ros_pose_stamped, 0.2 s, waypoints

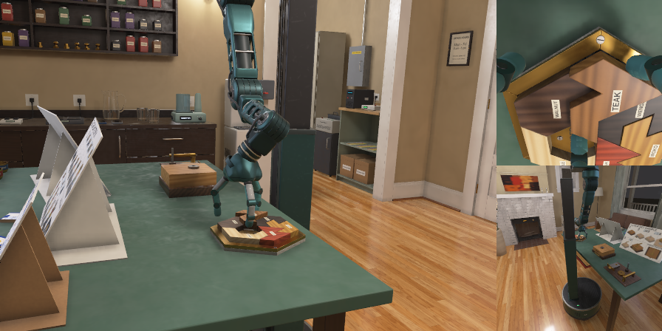R 73 371 42, 1 -2 -100, -97 25 -2, 101, tips 0 -61 152, 48 27 153, -52 30 152. Base. Camera 145 1429 386, -8 -98 -20, -100 8 3
pose: {position: {x: 0.0730, y: 0.3706, z: 0.0419}, orientation: {x: -0.613, y: 0.790, z: -0.011, w: 0.001}}
gripper: {position: 0.1007}
thumb: {thumb_x: 0.0000, thumb_y: -0.0608, thumb_z: 0.1520}
index: {index_x: 0.0475, index_y: 0.0274, index_z: 0.1532}
middle: {middle_x: -0.0522, middle_y: 0.0301, middle_z: 0.1520}
base: {forward: 0.0000, left: 0.0000, turn_left: 0.000}

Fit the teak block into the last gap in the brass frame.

pose: {position: {x: 0.0728, y: 0.3708, z: 0.0368}, orientation: {x: -0.612, y: 0.790, z: -0.010, w: 0.004}}
gripper: {position: 0.0859}
thumb: {thumb_x: 0.0000, thumb_y: -0.0609, thumb_z: 0.1520}
index: {index_x: 0.0406, index_y: 0.0233, index_z: 0.1526}
middle: {middle_x: -0.0446, middle_y: 0.0254, middle_z: 0.1521}
base: {forward: -0.0003, left: 0.0000, turn_left: 0.000}
